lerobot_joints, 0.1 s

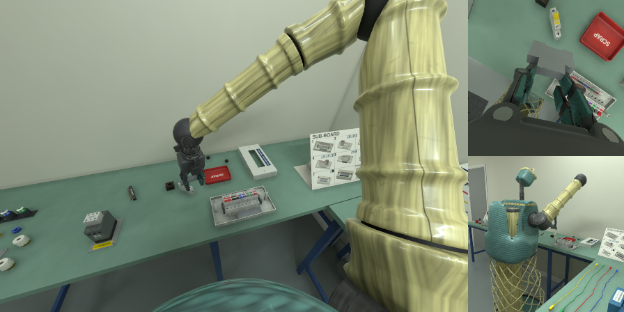R joints 139 22 47 125 -65 -46 65, 580 4 217, 14 9 -99, 26 -96 -5, 43. Torso joints 674. Base. Camera 133 -26 674, 75 -23 -62, -30 -96 0
{"j1.pos": 139.2, "j2.pos": 21.8, "j3.pos": 47.0, "j4.pos": 125.1, "j5.pos": -65.3, "j6.pos": -46.1, "j7.pos": 64.9, "grip.pos": 38, "t1.pos": 673.9, "forward.pos": 0.0, "left.pos": 0.0, "turn_left.pos": 0.0}

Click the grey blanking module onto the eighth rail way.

{"j1.pos": 139.3, "j2.pos": 26.3, "j3.pos": 44.7, "j4.pos": 125.7, "j5.pos": -69.8, "j6.pos": -51.7, "j7.pos": 47.1, "grip.pos": 30, "t1.pos": 674.9, "forward.pos": 0.0, "left.pos": 0.0, "turn_left.pos": 0.0}
